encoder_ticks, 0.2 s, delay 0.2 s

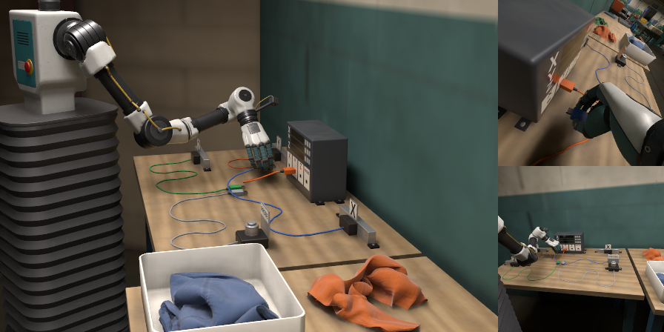R joints 24 20 79 -21 -104 110, 455 -492 64, 20 -11 -97, -48 -88 0, 21, tips 14 30 124, 21 65 126, 4 66 125, -13 60 122, -28 61 109. Torso joints 367. Base. Camera -924 -1976 641, 63 72 -28, 75 -66 -1
2317,2272,2942,1805,866,3299,21,14,30,124,21,65,126,4,66,125,-13,60,122,-28,61,109,367,0,0,2048

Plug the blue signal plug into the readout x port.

2416,2263,2783,1772,922,3300,6,17,45,120,20,55,123,5,60,123,-13,60,122,-28,61,109,367,0,0,2048
